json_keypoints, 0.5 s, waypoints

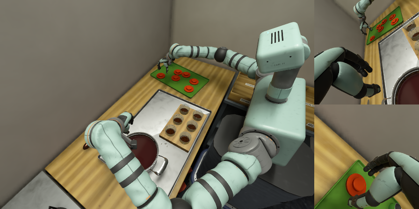R 709 -221 104, -2 0 -100, 99 -12 -2, 56, tips 13 5 105, 18 74 106, 4 74 105. L 521 358 264, 10 -14 -98, -37 91 -17, 27, tips 12 -19 105, 17 -58 105, 4 -59 105. Base. Camera 246 563 772, 36 -54 -76, -84 -54 -2
{"right": {"points": [711.6, -221.3, 224.3, 671.7, -216.4, 105.0, 747.2, -225.2, 103.6], "thumb": [12.8, 5.0, 104.8], "index": [17.9, 73.6, 105.8], "middle": [3.7, 73.8, 105.1]}, "left": {"points": [508.2, 375.0, 382.3, 511.9, 379.0, 260.2, 529.3, 336.5, 268.2], "thumb": [12.4, -19.5, 104.8], "index": [17.5, -58.5, 105.4], "middle": [3.6, -58.8, 105.1]}, "base": [0.0, 0.0, 0.000]}

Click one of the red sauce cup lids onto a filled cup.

{"right": {"points": [751.5, -258.2, 180.8, 713.6, -248.8, 61.0, 787.9, -267.1, 60.5], "thumb": [12.9, 4.7, 104.8], "index": [17.9, 73.3, 105.7], "middle": [3.7, 74.0, 105.1]}, "left": {"points": [508.3, 375.4, 382.2, 512.0, 379.1, 260.1, 529.2, 337.0, 268.1], "thumb": [12.4, -19.6, 104.8], "index": [16.8, -58.4, 105.2], "middle": [3.6, -58.9, 105.1]}, "base": [0.0, -0.1, 0.000]}
